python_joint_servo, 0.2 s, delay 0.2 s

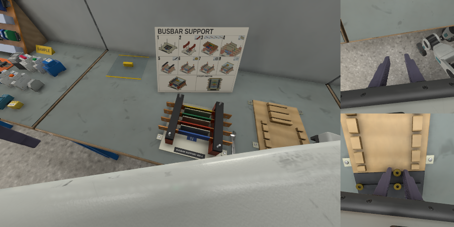R joints 77 130 -101 134 81 -70 -142, 153 -489 13, 0 0 -100, -54 -84 0, 32. L joints 132 92 -119 128 -83 101 14, 310 390 141, 0 0 -100, -39 -92 0, 41. Torso joints 326. Base. Camera 138 -10 472, 52 -7 -85, -14 -99 0
right.servo_j([1.351, 2.261, -1.758, 2.335, 1.416, -1.214, -2.481])
right.gripper.move(0.032)
left.servo_j([2.305, 1.597, -2.084, 2.230, -1.450, 1.759, 0.252])
left.gripper.move(0.041)
torso.move(0.326)
base.move(0.000, 0.000, 0.000)

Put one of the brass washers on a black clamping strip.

right.servo_j([1.350, 2.261, -1.760, 2.335, 1.416, -1.213, -2.481])
right.gripper.move(0.000)
